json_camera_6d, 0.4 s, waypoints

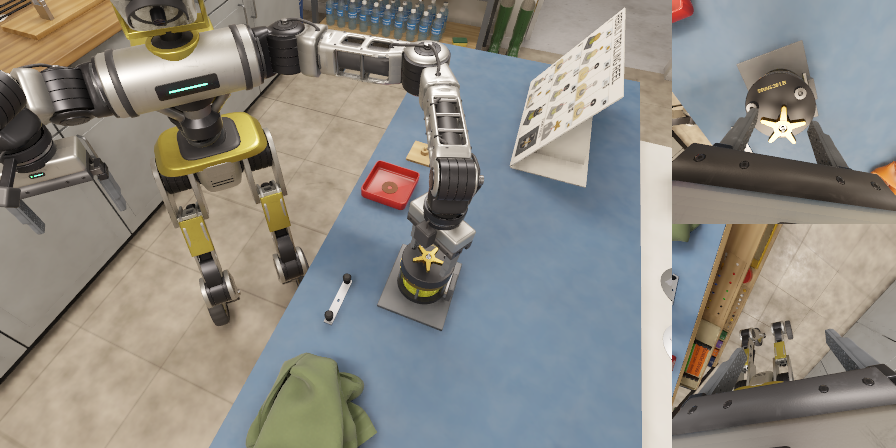R -398 -17 632, 2 61 80, -93 30 -21, 110. L 180 60 776, 2 61 79, 57 64 -51, 70. Base. Camera 793, -2 -61 -79
{"right": {"position": [-0.398, -0.017, 0.632], "rotation": [0.364, 0.736, -0.571, -0.931, 0.301, -0.205], "gripper": 0.110}, "left": {"position": [0.180, 0.060, 0.776], "rotation": [0.818, -0.468, 0.335, 0.575, 0.643, -0.507], "gripper": 0.070}, "base": [0.000, 0.000, 0.000]}

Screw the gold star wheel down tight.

{"right": {"position": [-0.398, -0.017, 0.633], "rotation": [0.364, 0.736, -0.571, -0.931, 0.301, -0.205], "gripper": 0.110}, "left": {"position": [0.179, 0.059, 0.776], "rotation": [0.706, -0.572, 0.418, 0.708, 0.552, -0.441], "gripper": 0.070}, "base": [0.000, 0.000, 0.000]}
